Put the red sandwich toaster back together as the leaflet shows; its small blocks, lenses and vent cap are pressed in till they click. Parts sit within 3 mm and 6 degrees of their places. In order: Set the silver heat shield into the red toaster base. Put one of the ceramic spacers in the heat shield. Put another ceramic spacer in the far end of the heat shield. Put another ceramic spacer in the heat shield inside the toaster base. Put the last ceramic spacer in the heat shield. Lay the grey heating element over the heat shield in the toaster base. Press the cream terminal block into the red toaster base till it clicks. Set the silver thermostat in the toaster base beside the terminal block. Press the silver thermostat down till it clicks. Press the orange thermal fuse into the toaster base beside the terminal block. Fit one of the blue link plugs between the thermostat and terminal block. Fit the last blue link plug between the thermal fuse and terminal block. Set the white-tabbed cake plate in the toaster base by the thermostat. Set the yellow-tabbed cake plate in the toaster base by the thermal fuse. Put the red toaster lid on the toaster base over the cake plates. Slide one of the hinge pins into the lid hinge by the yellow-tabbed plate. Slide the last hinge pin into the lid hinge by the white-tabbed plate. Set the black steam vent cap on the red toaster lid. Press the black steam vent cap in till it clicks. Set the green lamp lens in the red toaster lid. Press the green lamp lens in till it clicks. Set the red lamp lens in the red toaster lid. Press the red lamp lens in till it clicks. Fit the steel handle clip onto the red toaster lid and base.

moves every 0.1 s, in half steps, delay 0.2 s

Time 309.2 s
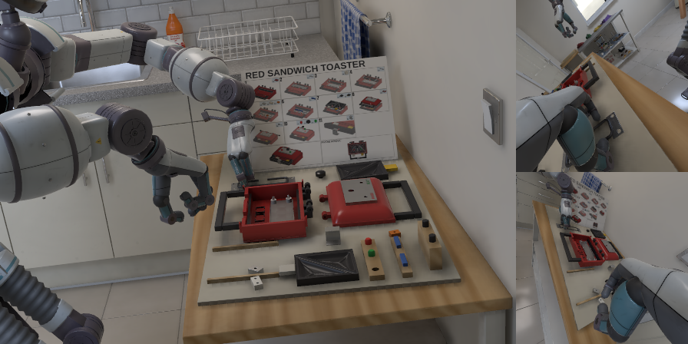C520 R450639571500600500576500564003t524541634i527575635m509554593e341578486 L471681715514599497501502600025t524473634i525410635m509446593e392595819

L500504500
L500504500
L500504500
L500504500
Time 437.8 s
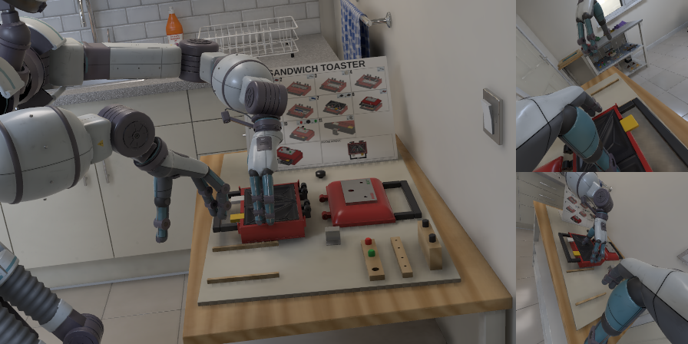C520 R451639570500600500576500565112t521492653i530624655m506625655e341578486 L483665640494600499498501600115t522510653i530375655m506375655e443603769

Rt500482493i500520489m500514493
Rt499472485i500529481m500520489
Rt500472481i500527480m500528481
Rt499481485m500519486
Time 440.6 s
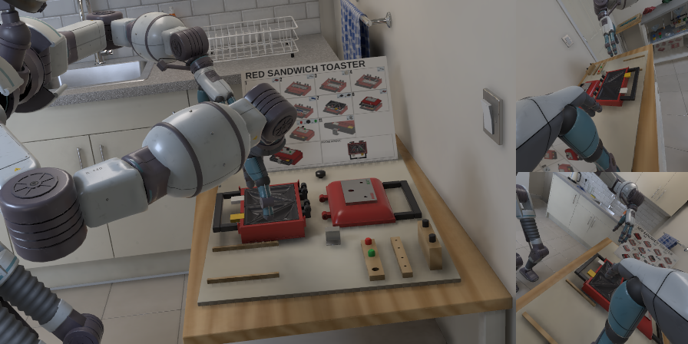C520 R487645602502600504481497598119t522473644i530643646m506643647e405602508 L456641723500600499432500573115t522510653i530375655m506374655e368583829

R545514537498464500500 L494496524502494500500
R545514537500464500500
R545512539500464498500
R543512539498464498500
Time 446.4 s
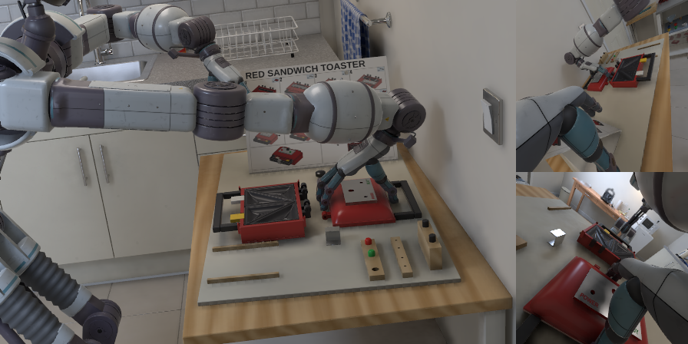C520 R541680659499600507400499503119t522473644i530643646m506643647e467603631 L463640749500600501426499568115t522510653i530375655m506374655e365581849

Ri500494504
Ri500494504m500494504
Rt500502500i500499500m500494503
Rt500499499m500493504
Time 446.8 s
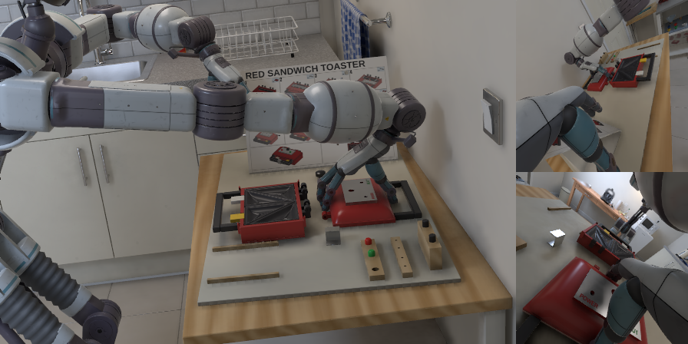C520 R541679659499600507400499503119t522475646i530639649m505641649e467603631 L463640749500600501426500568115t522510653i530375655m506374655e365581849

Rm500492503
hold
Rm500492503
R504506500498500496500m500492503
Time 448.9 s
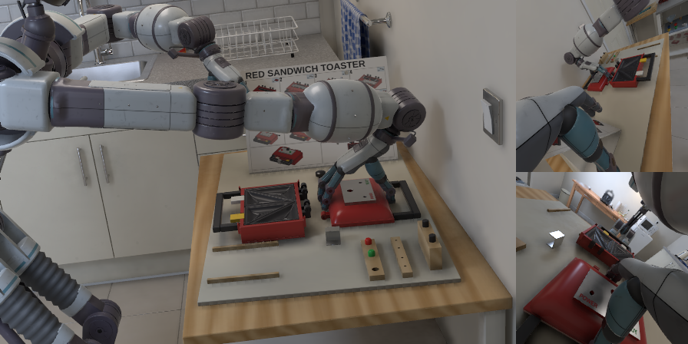C520 R541679659498600506400498503119t522478647i530638649m505638652e467603631 L463640749500600501426500568115t522510653i530375655m506374655e365581849

hold
hold
hold
hold
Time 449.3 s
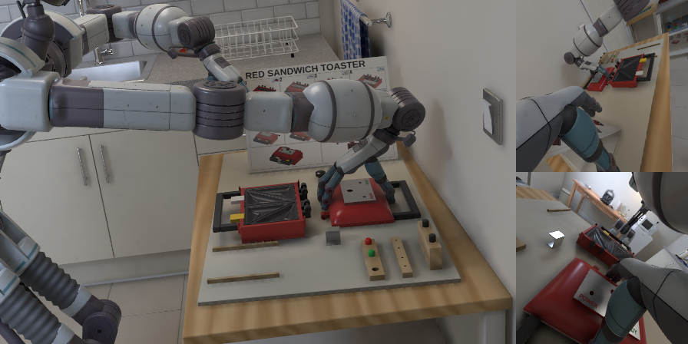C520 R541679659498600506400498503119t522478647i530637649m505638652e467603631 L462640749500600501426500568115t522510653i530375655m506374655e365581849

hold
R504504500
R504500500
R504496500
R504488500
R502482498
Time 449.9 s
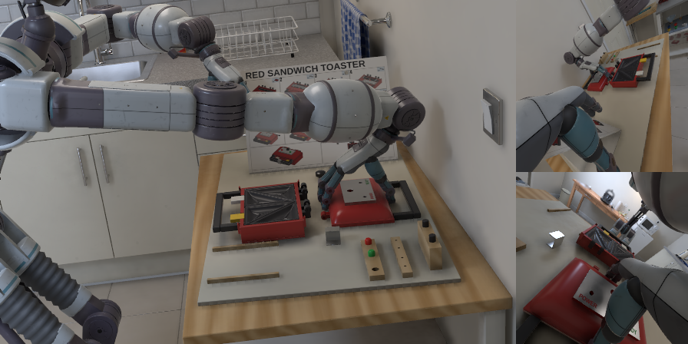C520 R541679659499600506400498503119t522478647i530637649m505637652e467602630 L463640749500600501426499568115t522510653i530375655m506374655e365581849

R500484498t498515503
R500490500
R500492502
Rt497514503m501487502
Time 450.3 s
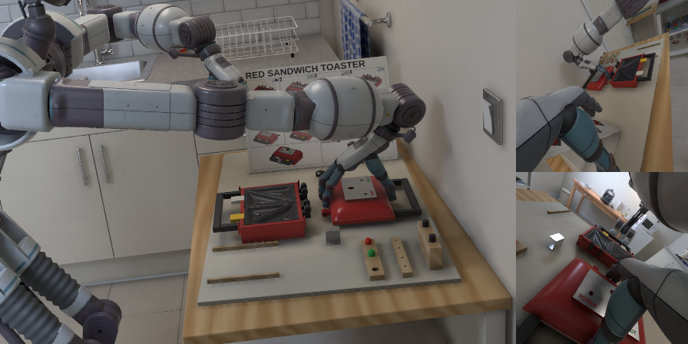C520 R541677659499600506400499503119t523478647i530637649m505637652e467601628 L463640749500600501426499568115t522510653i530375655m506374655e365581849

hold
R500494500
R500482500
R500468500e505478486
R500452500e505470480
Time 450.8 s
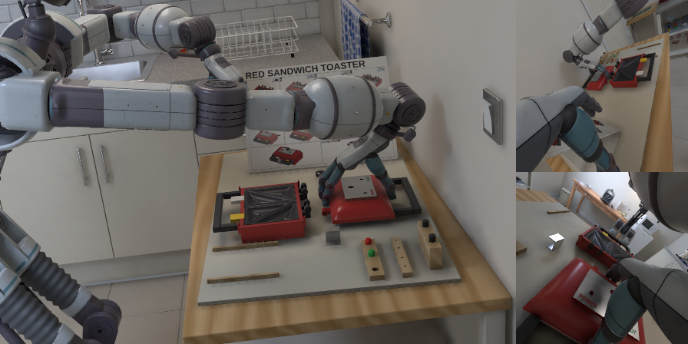C520 R541676659499600506400499503119t523478647i530637649m506637652e467601628 L463640749500600501426499568115t522510653i530375655m506374655e365581849

R496442498e506470470
R484438497500506500500e502470440
R472442496500512500500t496513503m500486503e498474416
R473460492502522500500e496486417
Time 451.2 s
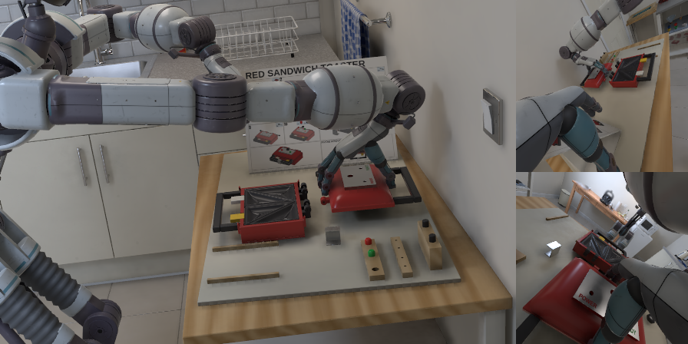C520 R541667659499600506400499503119t523478647i530637649m506637652e468596623 L463640749500600501426500568115t522510653i530375655m506374655e365581849

R480480495502532500500e493500433
R484492497502538500500e493508437
R484494499502540502500e489510437
R482494499502540502500e485508435
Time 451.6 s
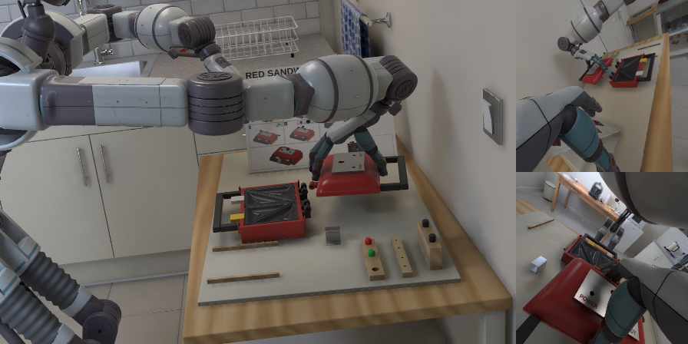C520 R536659658501600506402500519119t522478647i530637649m506637653e467592607 L463640749500600501426500568115t522510653i530375655m506374655e365581849

R480492497502538500500e483506433
R480494497502538500500e481508432
R480494497502538500500e477508432
R478498498502538500500e475508432
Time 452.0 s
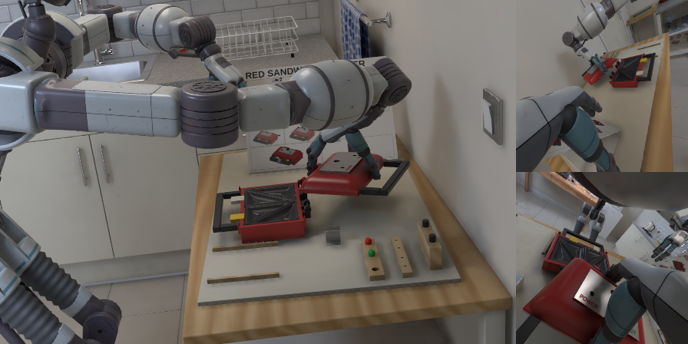C520 R533658658502600505411500546119t522478647i530637649m506637653e464594593 L463640749500600501426500568115t522510653i530375655m506374655e365581849

R476498496502538500500t498512503e473506432
R476498496502538500500e471508434
R476496496502540500500e471504436
R476498498502540500500e469504437
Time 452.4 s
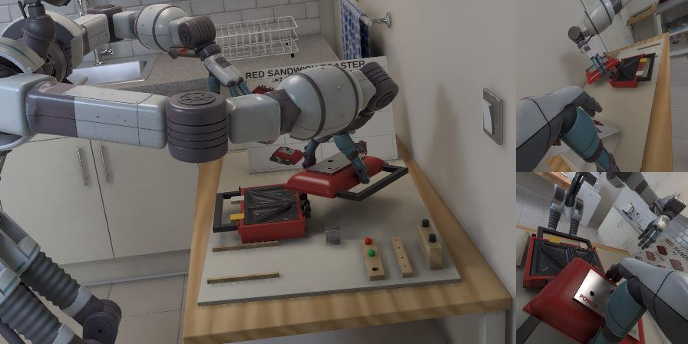C520 R529658658504600504428500569119t522478647i530637649m506637653e459596579 L463640749500600501426500568115t522510653i530375655m506374655e365581849

R476498498502538500500e466504439
R476498496502538500500e466502441
R476498496502538498500e466496443
R476496496502538498500e468494447
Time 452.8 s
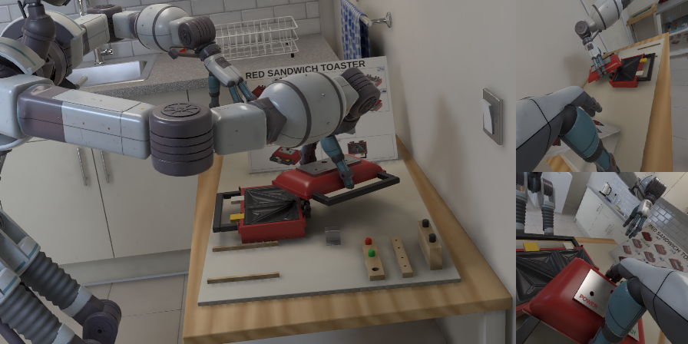C520 R524658657505600503451499587119t522478647i530636649m506636653e453596566 L463640749500600501426500568115t522510653i530375655m506374655e365581849

R476496496502538500500e470490452
R476498496502538500500
R476498498502538500500
R476496498500538500500
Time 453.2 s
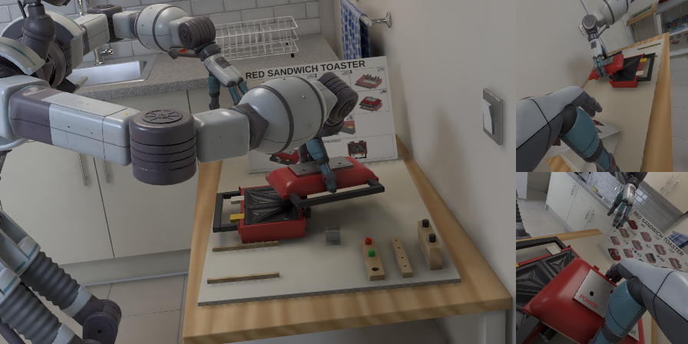C520 R519658656506600502478499597119t522478647i530636649m506636653e446595555 L463640749500600501426499568115t522510653i530375655m506374655e365581849

R476496496500538500500i499486504m500486502
R476496496500538498500e473474464
R476498496500538498500
R476496496500538500500
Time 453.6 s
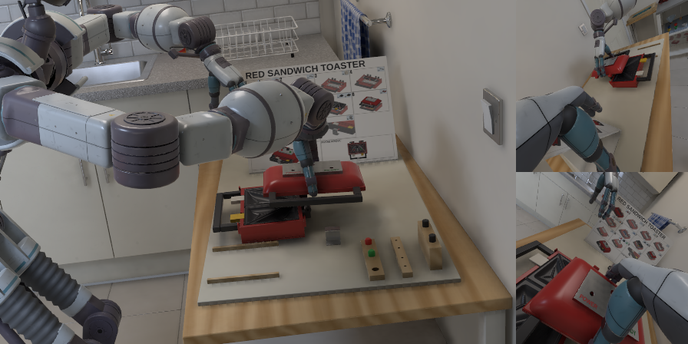C520 R514658656506600501507499600119t522478647i530636649m506636653e440592546 L463640749500600501426500568115t522510653i530375655m506374655e365581849

R476496496500538500500
R478496498500538500500
R478496498500538498500
R476496498500538498500
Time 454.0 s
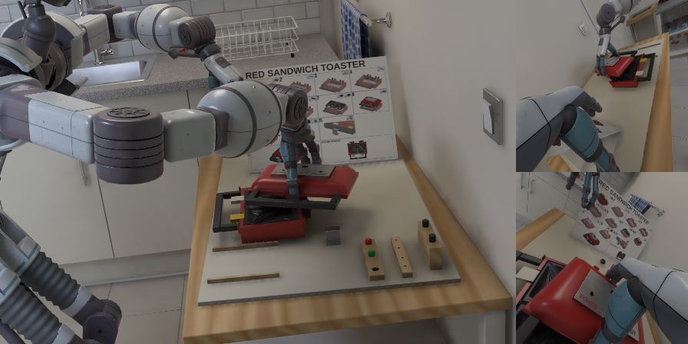C520 R509659655506600499535499594119t522478647i530636649m506636653e435588540 L463640749500600501426499568115t522510653i530375655m506374655e365581849

R476496496500538500500e487494487
R478496496500538500500e491496491
R478496498500538500500e494504496
R476496498500538500500e496510498
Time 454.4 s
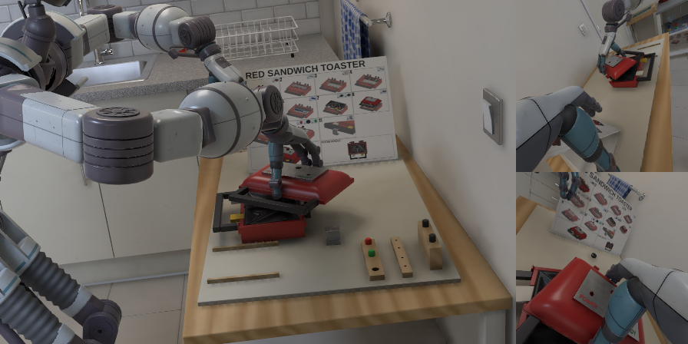C520 R504658654506600497560499580119t522478647i530636649m506636653e432586537 L463640749500600501426499568115t522510653i530375655m506374655e365581849

R476496498500538500500e500512502
R476496498500538500500e502510502
R476496498498538500500e508508507
R476498496498538500500e509508509
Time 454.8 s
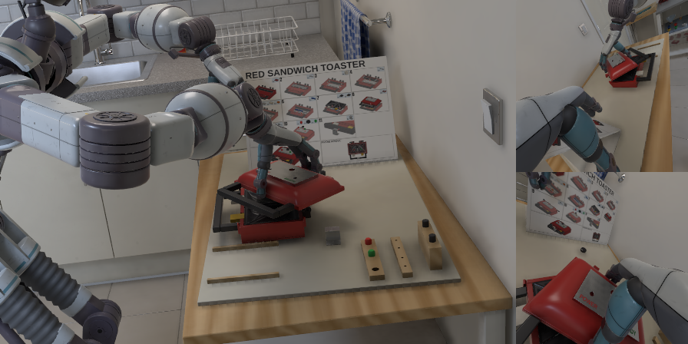C520 R499658654505600496580499560119t522478647i530636649m506636653e430588536 L463640749500600501426499568115t522510653i530375655m506374655e365581849

R478496498498538500500e513508511
R478496498500538500500e517510519
R478496498498536500500e519508519
R478496496498536500500e520506522
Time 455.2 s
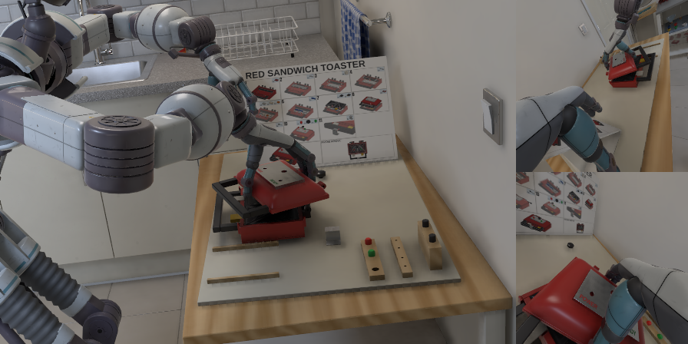C520 R494658653504600495594498535119t522477647i530636649m506636653e432591538 L463640749500600501426499568115t522510653i530375655m506374655e365581849

R480500499498534502500e521510520
R484508499498524502500e517510517
R490514499498512502500t499512503i500485505m500485503e511508515
Re504504504
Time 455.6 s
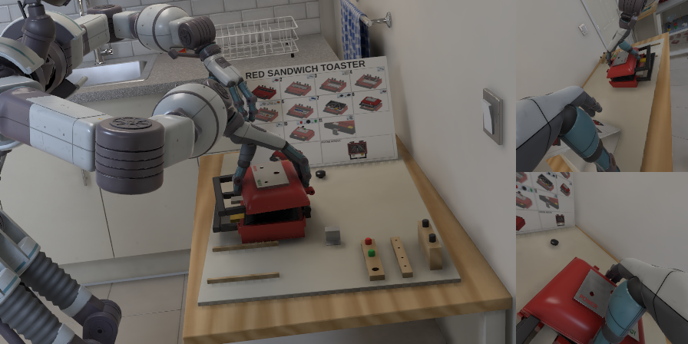C520 R490658652502600494600498508119t522477647i530636649m506636653e436593542 L463640749500600501426499568115t522510653i530375655m506374655e365581849

R500500500500502500500
hold
hold
hold
